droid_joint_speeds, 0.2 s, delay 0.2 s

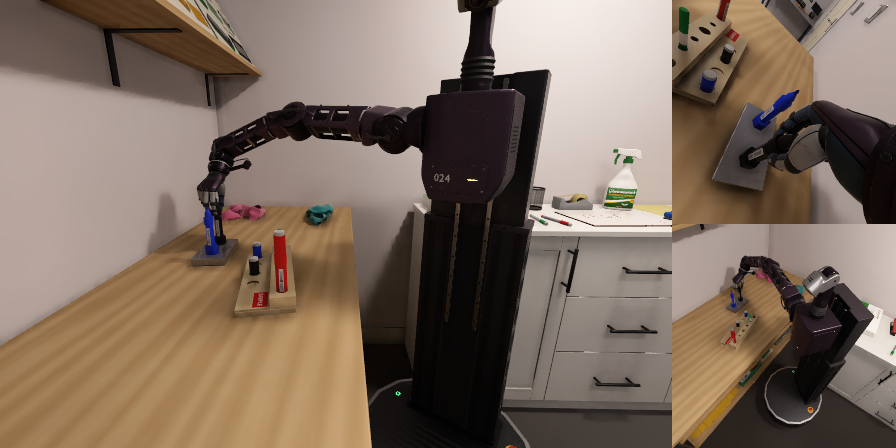R joints -17 100 -39 39 3 72 75, 276 -653 927, 1 0 -100, 90 43 1, 23, tips 13 22 105, 20 57 106, 6 58 105, -8 34 55, -18 33 50. Torso joints 649. Base. Camera 806 192 1146, -77 -58 -27, -60 80 0

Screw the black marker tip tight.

[0.67, 0.28, -1.25, 0.59, 0.74, -0.56, 0.06, 0.94, 0.002, 0.050, -0.011, -0.004, -0.008, -0.006, 0.000, -0.008, -0.007, 0.000, 0.001, -0.011, 0.002, 0.003, -0.007, 0.000, 0.000, 0.000, 0.00]
